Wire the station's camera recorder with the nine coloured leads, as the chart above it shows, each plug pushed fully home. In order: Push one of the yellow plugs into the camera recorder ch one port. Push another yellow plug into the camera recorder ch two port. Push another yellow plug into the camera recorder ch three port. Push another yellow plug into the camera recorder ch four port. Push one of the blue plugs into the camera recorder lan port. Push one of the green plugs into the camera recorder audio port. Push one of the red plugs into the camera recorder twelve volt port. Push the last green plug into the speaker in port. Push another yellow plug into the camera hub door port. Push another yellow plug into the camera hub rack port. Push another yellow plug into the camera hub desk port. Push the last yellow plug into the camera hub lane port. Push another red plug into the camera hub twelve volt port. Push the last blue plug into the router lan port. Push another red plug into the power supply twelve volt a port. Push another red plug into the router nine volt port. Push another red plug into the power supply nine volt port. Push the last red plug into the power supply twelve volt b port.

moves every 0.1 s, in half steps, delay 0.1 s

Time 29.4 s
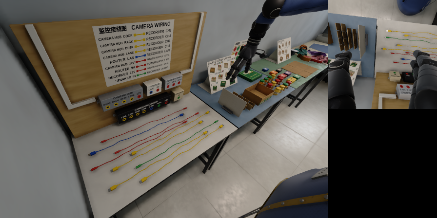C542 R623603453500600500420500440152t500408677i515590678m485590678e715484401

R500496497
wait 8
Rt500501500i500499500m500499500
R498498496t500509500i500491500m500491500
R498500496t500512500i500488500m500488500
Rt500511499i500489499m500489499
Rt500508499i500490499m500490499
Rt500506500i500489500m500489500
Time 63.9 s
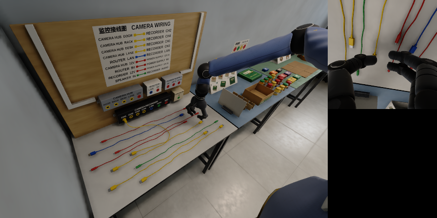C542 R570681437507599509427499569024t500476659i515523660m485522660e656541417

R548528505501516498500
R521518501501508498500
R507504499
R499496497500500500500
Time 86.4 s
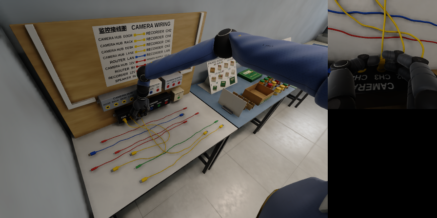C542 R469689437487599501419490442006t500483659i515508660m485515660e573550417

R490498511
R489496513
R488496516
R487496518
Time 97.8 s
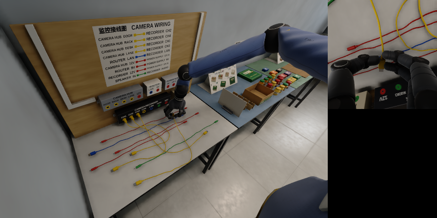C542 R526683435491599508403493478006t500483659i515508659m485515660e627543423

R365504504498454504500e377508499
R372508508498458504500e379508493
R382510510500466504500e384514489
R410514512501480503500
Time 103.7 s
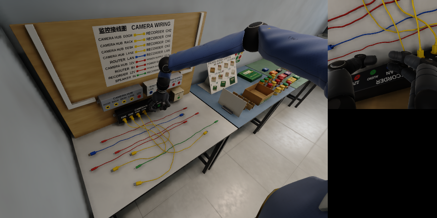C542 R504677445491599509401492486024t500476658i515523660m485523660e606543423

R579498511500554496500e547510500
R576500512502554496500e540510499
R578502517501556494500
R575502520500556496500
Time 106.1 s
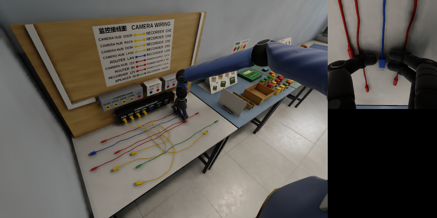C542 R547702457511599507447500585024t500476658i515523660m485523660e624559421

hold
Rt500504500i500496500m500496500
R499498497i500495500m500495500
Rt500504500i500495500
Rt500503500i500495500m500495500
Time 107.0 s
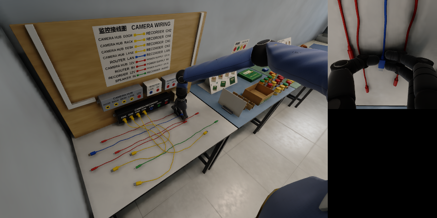C542 R546702457510599507447500585011t500482659i515514660m485516660e624559421

Ri500495500
Ri500495500
Rt500505498i500498499m500497499
Rt500513494i500493496m500490496
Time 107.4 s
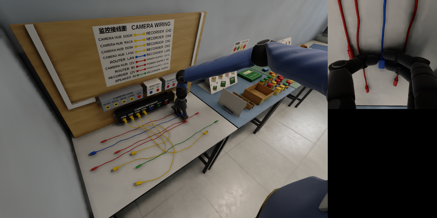C542 R546702457510599507447500585012t500479659i515510660m485517660e624559421

Rt500519490i500488492m500485493
Rt500519489i500486491m500484491
Rt500519489i500485491m500484492
hold
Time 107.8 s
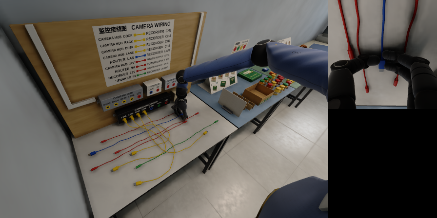C542 R547703457510599507447500585006t500483658i515509659m485516660e624559421

R501488498
R501476498t500519488i500485491m500483491
R499452497
R499436497
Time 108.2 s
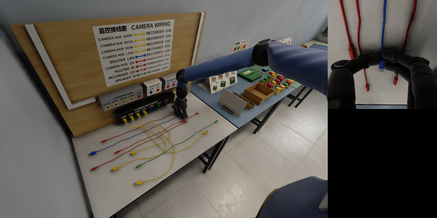C542 R547701457510599507447500585006t500484658i515508659m485516660e625558421

R499450497
R499478497
hold
hold
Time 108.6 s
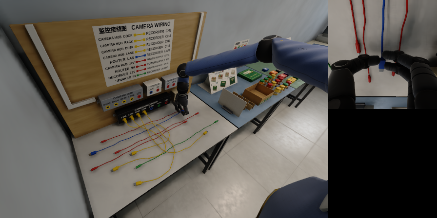C542 R547692457510599507447500585006t500484658i515508659m485515660e628555422

hold
hold
hold
hold
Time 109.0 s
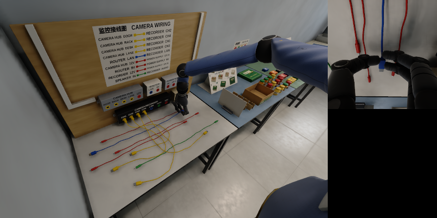C542 R546692457510599507447500585006t500484658i515508659m485515660e628555422

hold
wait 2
R491480496502482501500e499486502
R479464492501464503500
R466460488501450503500
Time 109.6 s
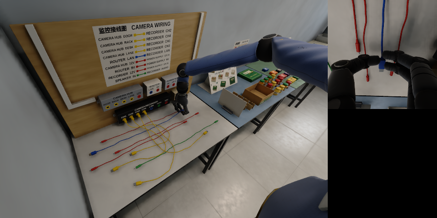C542 R545690457509599508440499580006t500484658i515508659m485515660e628553422

R457472484501444503500
R448480484503440504500
R446488483501440503500e479486503
R445490485500440504500
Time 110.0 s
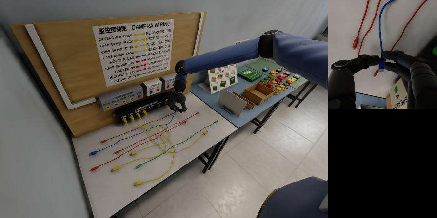C542 R537685455504599511416497554006t500484658i515508659m485515660e627549422

R445492485500442504500
R449494482500442504500
R448496484500440504500e472492502
R448496484500440504500
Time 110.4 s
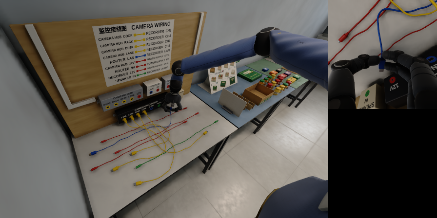C542 R524684452495599511401494508006t500484658i515508659m485515660e622547423

R443496484498440504500
R448500484498442504500
R447500486498442504500
R441502485498444504500e447500499
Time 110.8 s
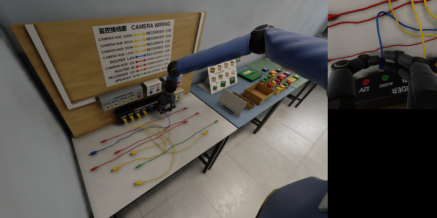C542 R512685449489599506406492466006t500484658i515508659m485515660e615545423

R434504489498450504500e435500498
R437510497499470502500
R447514504499490502500
R470510503
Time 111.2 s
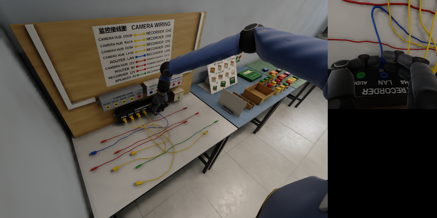C542 R499687448487599501420490440006t500484658i515508659m485515660e603545423

hold
hold
hold
R499496497
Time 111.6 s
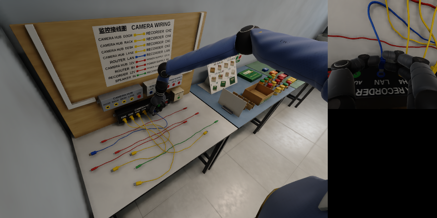C542 R497688448486599501420489440006t500484658i515508659m485515660e600547422

R496498500
R494500504501498498500
R496500505
R496498505
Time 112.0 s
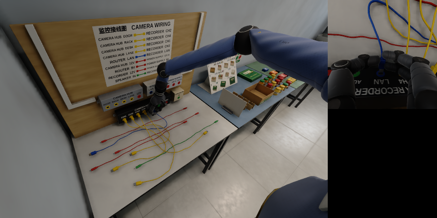C542 R496688449486599501421490440006t500484658i515508659m485515660e598547422

R495498506
R493496505
R492496507
R494496508
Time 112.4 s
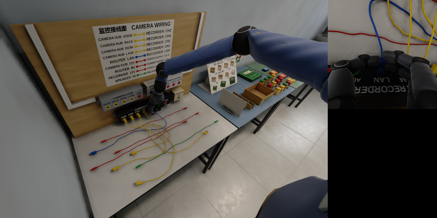C542 R495689451486599501421490440006t500484658i515508659m485515660e596547422

R494498508
R492496507500500500500
R491496509
R491496509
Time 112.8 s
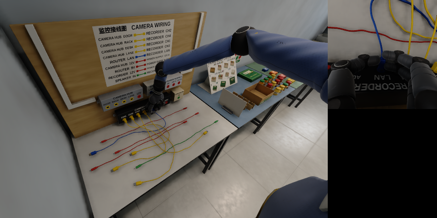C542 R494689453487599501421490440006t500484659i515508659m485515660e595548422

R491496509
R490496511
R489496513
R490496511
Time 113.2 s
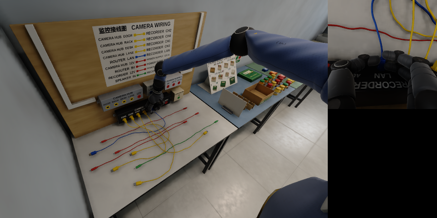C542 R493689454487599501421490440006t500484659i515508660m485515660e593548421

R489496513
R488496516
R487494518
R501496498
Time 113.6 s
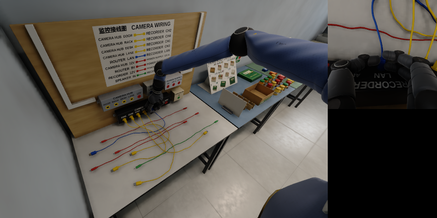C542 R493689454487599501421490440006t500484659i515509660m485515660e592549421

hold
R500498500
hold
hold
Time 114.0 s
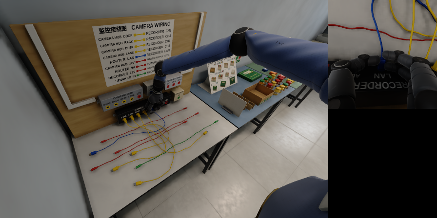C542 R493689454487599501421490440006t500484659i515509660m485515659e594549421

hold
R498494499
R501494498
hold
hold
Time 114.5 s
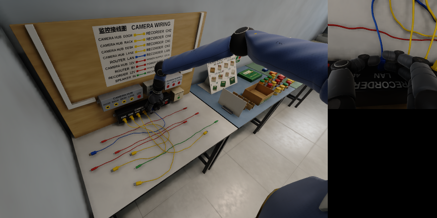C542 R493689454486599501421490440006t500484659i515508660m485515660e594548421

Rt500517489i500487492m500485493
R502496496t500508494i500497496m500494496
Rt500496500i500510500m500504500
Rt500492501i500514500m500507500
